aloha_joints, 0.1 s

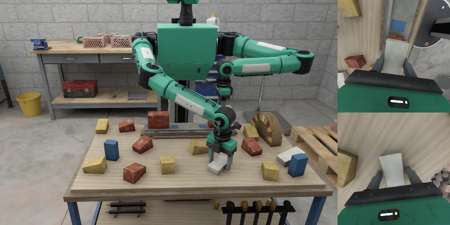R joints 81 -6 -102 47 92 -75 -83, 695 88 37, -1 1 -100, 69 72 0, 70. L joints 84 45 -92 133 -98 88 -2, 404 151 147, 1 1 -100, -100 1 -1, 52. Torso joints 644. Base. Camera 1513 -155 661, -90 4 -43, 4 100 0
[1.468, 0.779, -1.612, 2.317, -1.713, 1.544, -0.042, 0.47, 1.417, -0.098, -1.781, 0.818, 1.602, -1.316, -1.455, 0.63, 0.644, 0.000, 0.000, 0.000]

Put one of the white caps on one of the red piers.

[1.461, 0.786, -1.615, 2.321, -1.728, 1.535, -0.044, 0.63, 1.408, -0.103, -1.782, 0.806, 1.599, -1.313, -1.460, 0.27, 0.644, 0.000, 0.000, 0.000]
